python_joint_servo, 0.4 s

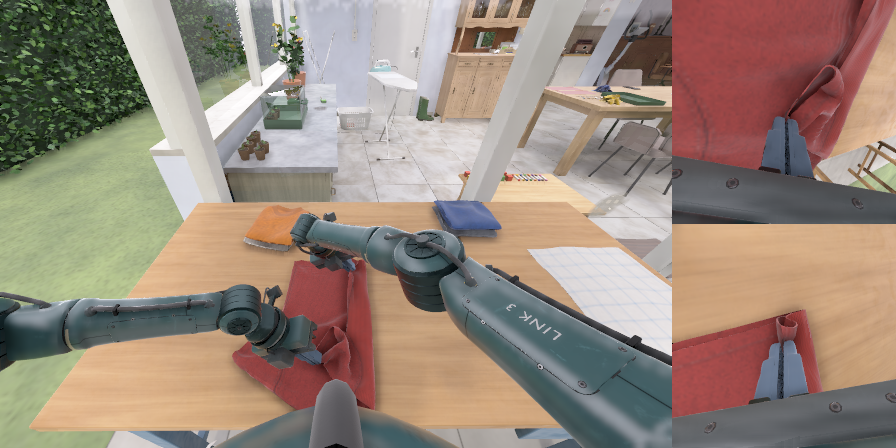R joints 74 -16 -113 29 -111 83 -126, 582 -38 849, 22 -50 -84, -5 -87 50, 2. L joints 59 45 -93 117 67 -49 70, 336 46 851, 1 -51 -86, -5 -86 51, 2. Torso joints 446. Base. Head 0 39. Camera 115 1 1384, 78 0 -63, 0 -100 0
right.servo_j([1.296, -0.286, -1.974, 0.502, -1.945, 1.445, -2.206])
right.gripper.move(0.002)
left.servo_j([1.027, 0.777, -1.623, 2.049, 1.167, -0.859, 1.220])
left.gripper.move(0.002)
torso.move(0.446)
base.move(0.000, 0.000, 0.000)
head.move(0.001, 0.683)

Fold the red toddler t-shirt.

right.servo_j([1.296, -0.287, -1.974, 0.500, -1.945, 1.445, -2.206])
right.gripper.move(0.001)
left.servo_j([1.029, 0.781, -1.623, 2.051, 1.170, -0.860, 1.218])
left.gripper.move(0.001)
head.move(0.001, 0.684)
